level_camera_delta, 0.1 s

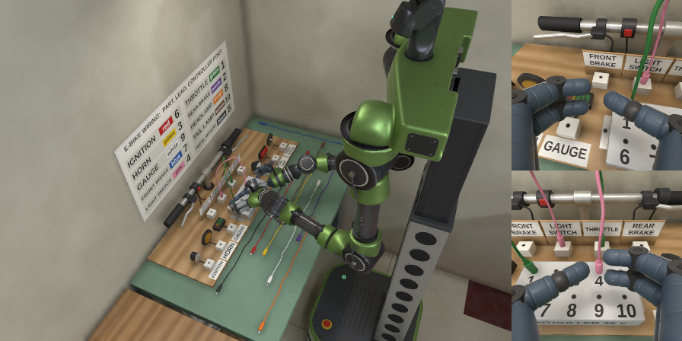R -98 1276 1197, -85 36 40, 40 -8 91, 13, tips 0 -16 130, 12 14 131, -12 14 131. L -180 1270 1066, -88 42 21, 29 13 95, 12, tips 0 15 130, 12 -14 131, -12 -15 130. Base. Camera 1390, -5 72 70, 100 7 0

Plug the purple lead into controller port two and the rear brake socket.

R506494500499501497501t500499500i500500500m500500500 L500500500t500500500i500499500m500500500 B500500500
